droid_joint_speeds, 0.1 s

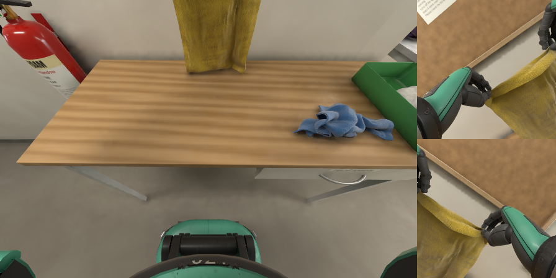R joints -44 142 79 83 63 -42 56, 732 -116 1185, 60 17 -78, 77 11 62, 0, tips 18 45 122, 22 60 126, 4 59 126, -13 52 122, -27 55 109. L joints 116 34 -73 82 49 -55 49, 731 88 1179, 59 -17 -79, -78 11 -61, 0, tips 15 -45 122, 21 -59 126, 3 -57 125, -12 -50 122, -28 -52 109. Torso joints 155. Base. Head 0 43. Camera 184 0 1180, 54 0 -84, 0 -100 0

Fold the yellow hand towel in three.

[0.13, -0.30, -0.08, 0.63, -0.02, -0.28, 0.23, 1.00, 0.000, 0.000, 0.000, 0.000, 0.000, 0.000, 0.000, 0.000, 0.000, 0.000, 0.000, 0.000, 0.000, 0.000, 0.000, -0.09, 0.30, 0.04, 0.64, 0.05, -0.35, 0.21, 1.00, 0.000, 0.000, 0.000, 0.000, 0.000, 0.000, 0.000, 0.000, 0.000, 0.000, 0.000, 0.000, 0.000, 0.000, 0.000, 0.000, 0.000, 0.000, 0.00, 0.00, 0.00]
